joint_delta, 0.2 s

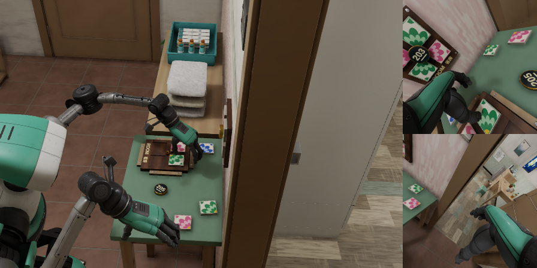R joints 153 57 -79 97 -87 102 -140, 535 -253 285, 0 0 -100, 100 0 0, 96, tips 15 -12 123, 21 106 124, 4 106 125, -13 107 122, -28 104 102. L joints 119 65 -78 99 90 -65 3, 644 253 63, 7 1 -100, -85 52 -6, 69, tips 15 -5 124, 24 -89 125, 6 -88 125, -10 -40 65, -21 -39 60. Torso joints 60. Base. Camera 590 -869 1138, 7 75 -65, 100 -6 3

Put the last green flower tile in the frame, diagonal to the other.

L479397519421570506325501t500500500i500500500r500500500l500500500 B500500500
